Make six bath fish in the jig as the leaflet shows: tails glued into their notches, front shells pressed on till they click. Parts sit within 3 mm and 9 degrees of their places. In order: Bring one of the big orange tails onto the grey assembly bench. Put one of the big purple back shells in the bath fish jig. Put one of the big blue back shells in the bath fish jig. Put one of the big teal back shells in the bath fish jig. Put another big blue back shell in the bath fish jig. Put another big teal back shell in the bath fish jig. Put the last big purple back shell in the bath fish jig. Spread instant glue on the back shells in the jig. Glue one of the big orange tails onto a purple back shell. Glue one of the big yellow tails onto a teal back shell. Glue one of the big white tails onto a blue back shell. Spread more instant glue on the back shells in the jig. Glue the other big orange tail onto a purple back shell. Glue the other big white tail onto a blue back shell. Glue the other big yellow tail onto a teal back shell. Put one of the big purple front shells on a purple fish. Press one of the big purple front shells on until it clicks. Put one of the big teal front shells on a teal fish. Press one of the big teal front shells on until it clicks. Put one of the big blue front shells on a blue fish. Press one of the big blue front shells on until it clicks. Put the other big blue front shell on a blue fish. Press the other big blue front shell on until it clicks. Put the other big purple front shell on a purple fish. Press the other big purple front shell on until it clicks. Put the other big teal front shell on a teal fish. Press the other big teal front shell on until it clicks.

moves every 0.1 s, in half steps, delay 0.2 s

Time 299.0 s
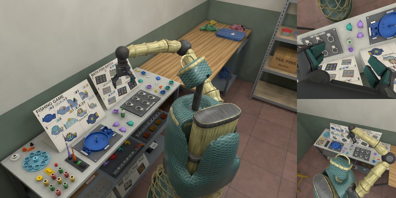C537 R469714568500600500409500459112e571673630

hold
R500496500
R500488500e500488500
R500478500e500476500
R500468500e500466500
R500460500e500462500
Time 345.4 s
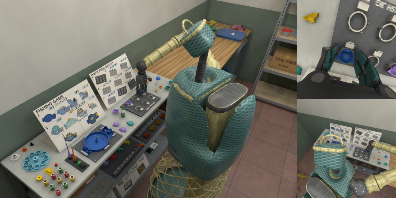C537 R498771633500600500446500416058e598662675

hold
R499500498
hold
hold
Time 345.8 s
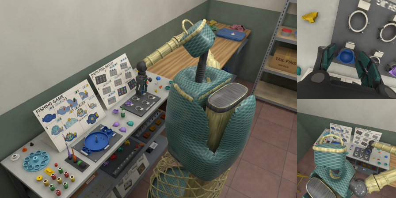C537 R498772633500600500446500416068e598662675

hold
R500488500
R503476501
R514466506
R533464513500502500503e549488502
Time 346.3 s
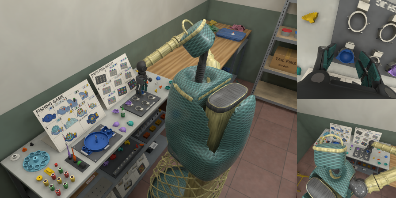C537 R498772633500600500446500416068e598661675

R563468527500504500503e585494505
R585476538500506500500e610500503
R597486541499508498500e620506501
R599494542499510498500e620512494
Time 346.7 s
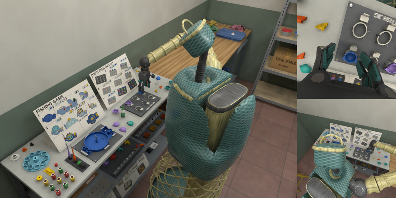C537 R506763636500600500445500416071e610659675

R599498542499510498500e622520489
R599500542499510498500e623528485
R599504542499510498500
R595510542501510497500
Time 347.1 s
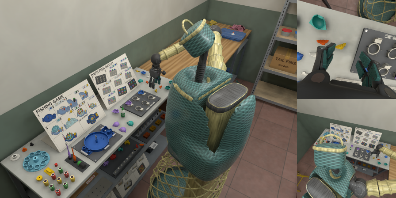C537 R527761646500600500440500420071e637662674

R580516534501508497500
R560518525
R539516517499502498500e548528487
R522512510500502500500
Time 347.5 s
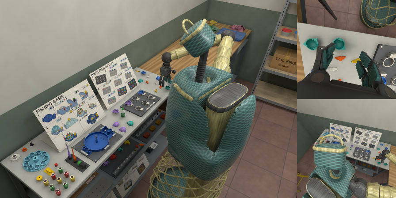C537 R548763654500600500434499425071e661669669

R510506505502502499500
hold
R499500498
hold
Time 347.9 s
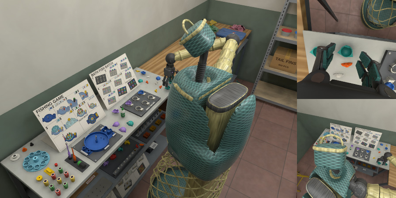C537 R554766657499600499433499426071e669673666

hold
hold
R499514498
R499530498
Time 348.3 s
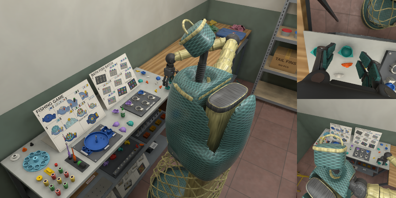C537 R554766657500600500433500426071e669673666

R499534498500498500500
R500530500
R500520500500500500500
R499512498
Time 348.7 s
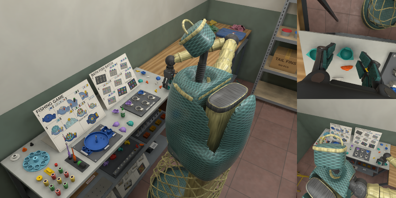C537 R554771657500600500433500425071e667674667

R499506498
hold
hold
R500498500500500500481
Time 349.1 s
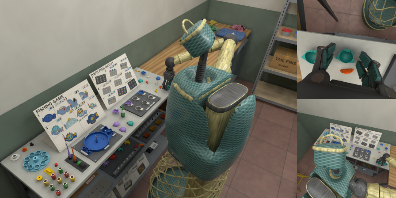C537 R554775657500600500433500425071e666674668

hold
hold
hold
hold
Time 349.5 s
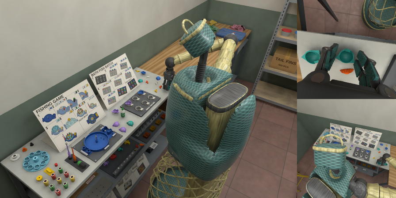C537 R554775657500600500433500425057e666674668

R499500498500500500493
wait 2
R500488500
R497474499
R489456493
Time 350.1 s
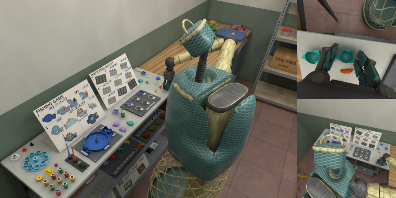C537 R554775657500600500433500425057e666674668

R476444484e486480502
R446444469500496500500e448466514
R418454450499494498500e403450526
R399472439499492498500e375448528
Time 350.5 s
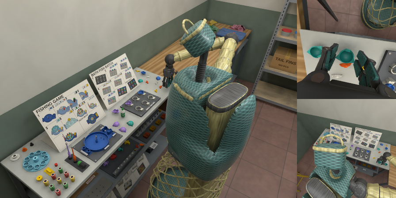C537 R552768656500600500433500425057e666671668

R394488435500492500500e365458525
R394496435501492502500e364466519
R394500435499492503500e363474511
R394502435499494503500e367478504
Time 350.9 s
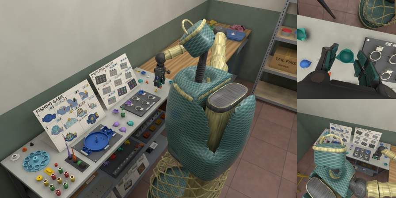C537 R531759643501600500438501422057e640661673

R392500435499494503500e369482497
R394502435499492503500e369492490
R397506438499494503500e376498486
R415514449501496502500e395504485
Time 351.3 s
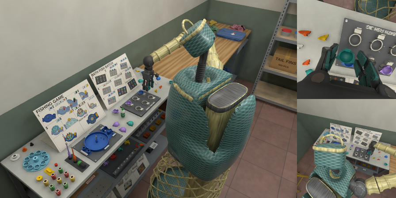C537 R511759631501600500441501419057e609655674

R434518462501496502500e418508486
R458518473e447512491
R474512485
R489508493
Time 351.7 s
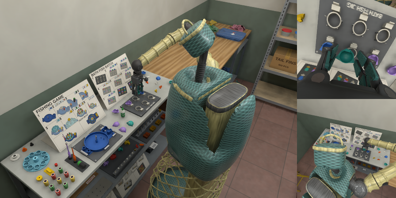C537 R489762617501600500445501416057e584655671

R497502499
hold
hold
R502516499500498500500
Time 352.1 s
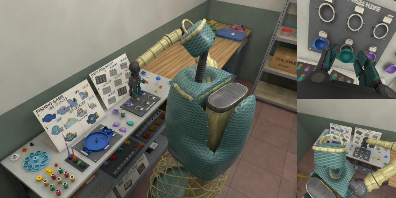C537 R485764615500600500445500416057e580656670

R505530496
R504532499
R502524499e495518504
R501518497
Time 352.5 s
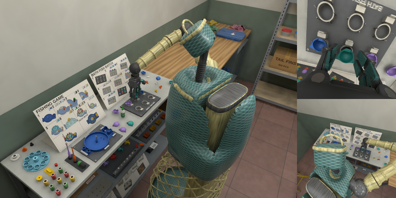C537 R486767615500600500446500416057e579658670

R500512500500498500511
hold
R500500500500500500500
hold
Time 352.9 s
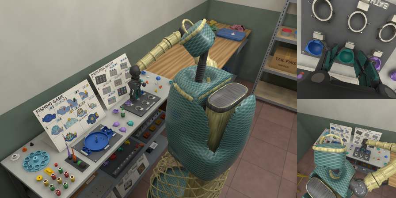C537 R486772615500600500447500415058e578660671

hold
hold
R499488498
R501476502
R503466518500496500500
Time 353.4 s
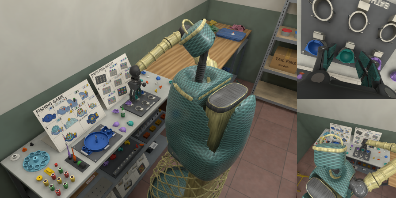C537 R486772615500600500447500415068e578660671

R511464541500490500503e542492508
R519468574500480500500e565500515
R527476600500470500500e579508519
R531488612500462500500e581514519
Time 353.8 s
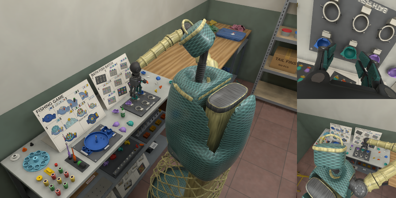C537 R487766618500600500449500414068e584657672

R529496614500458500500e574520515
R529500614500456500500e569520512
R529500614502454499500e562520510
R531500614502452499500e555522508
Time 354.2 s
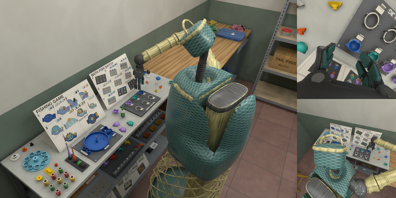C537 R493762640500600499472499404071e601661675

R529500614502450499500e548522506
R529500614502450499500e539520505
R529500613502450499500e535518504
R527502613502450499500e528520504
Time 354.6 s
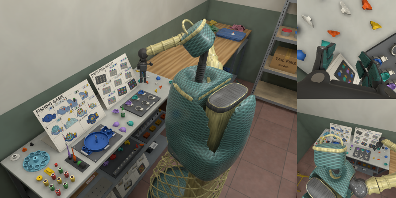C537 R500761669500600499512499401071e614666677

R523502614502452499500e518518503
R512502613503454501500e501520504
R498504609503456501500e485522505
R479512588502462499500
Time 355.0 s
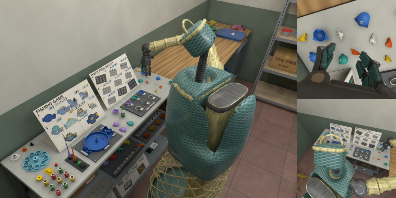C537 R506762695500600499548499413071e620670678

R467518561502472499500
R466518533503482501500
R476512518503490501500
R487506506
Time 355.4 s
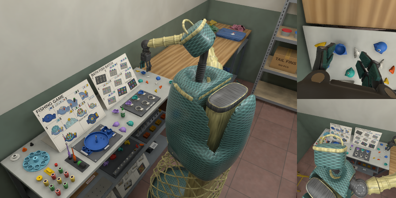C537 R503765715501600499571499430071e614675679

hold
hold
hold
hold
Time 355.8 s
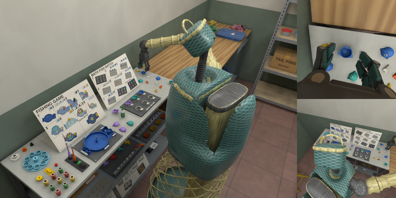C537 R500766717500600499574499433071e610676679

hold
R499514498500498500500
R499530498e499520503
R497534499
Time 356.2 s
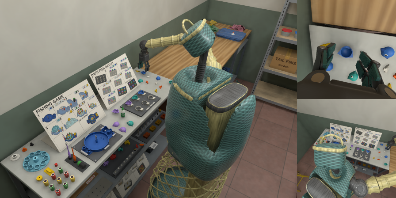C537 R500767717500600500574500433071e610676679

R498528501
R499518498
R501512497
R499506498
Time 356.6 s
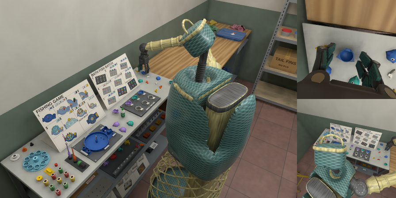C537 R500773717500600499575499434071e609679680

hold
R499500498500500500481
hold
hold
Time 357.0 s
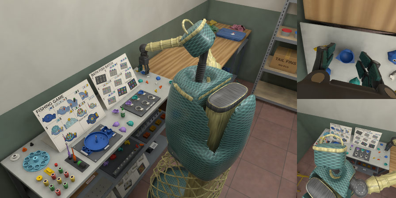C537 R500775717500600499575500434071e608680680

hold
hold
R500498500502500499493
hold
hold
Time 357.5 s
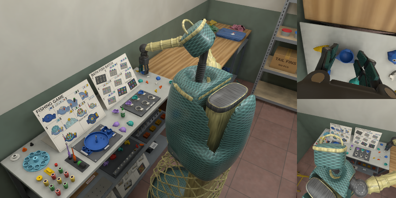C537 R500775717500600499575500434057e609680680

R499488498
R499474498
R506454494500502500500
R517442480498508501500e529474497
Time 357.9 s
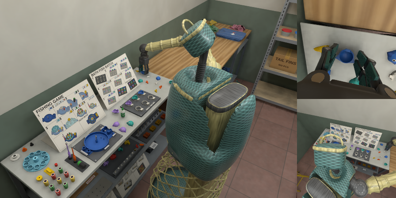C537 R500775717500600500575500434057e609679680

R532442448498520501500e555472495
R542452418500530500500e567470494
R530470394499534498500e550472493
R509488380497536499500e524480495
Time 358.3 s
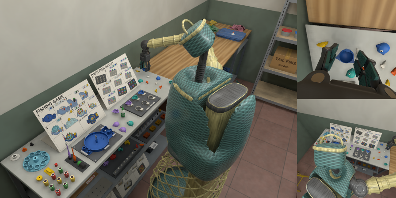C537 R504763712500600500569500428057e616673679

R490500373497538499500e499482496
R484500373497538499500e484480497
R482500374497538499500e474482498
R482498374497540499500e468482497
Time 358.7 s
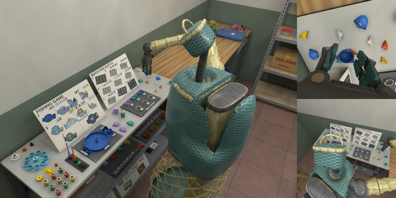C537 R508759690499600501550501414057e623668678

R482500376497542499500e463482497
R480500374498542501500e455480495
R480500374498542501500e443478493
R482500374497542499500e439478492
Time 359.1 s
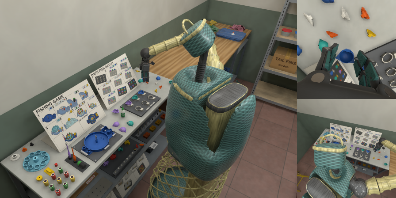C537 R504759659500600500518500402057e617663677

R482500374499540498500e432478490
R480500374500538500500e425480488
R480500374498538501500e419480483
R482500374498536501500e414480479
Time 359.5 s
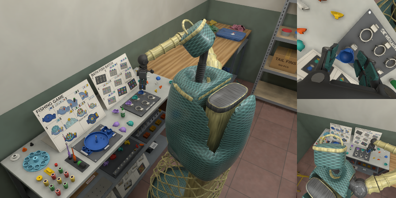C537 R500759632501600501486501401057e603658675

R482502376498532501500e408482474
R482508380498530501500e405486471
R485514398498524501500e416496472
R488518420498518501500e430504476
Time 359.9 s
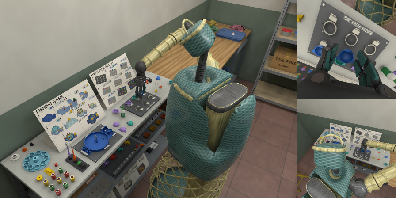C537 R496759604500600501460501408057e584653670

R492516448498512501500
R497512470498506501500
R498508486
hold
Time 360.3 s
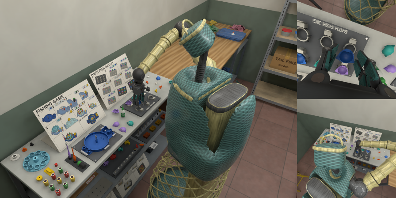C537 R493763587500600500447500415057e568652665

hold
hold
R503516497500502500500
R506532494
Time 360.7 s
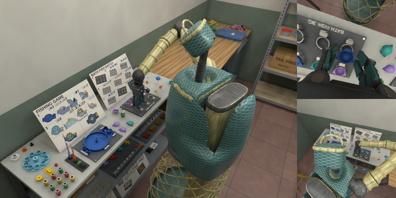C537 R493764585500600500446500416057e567653664

R505532494e485524500
R501526497
R500518500
R500512500500502500511
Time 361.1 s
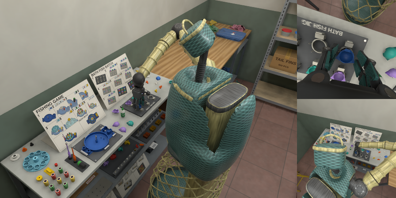C537 R494769584500600500446500416057e565656665

hold
hold
hold
hold
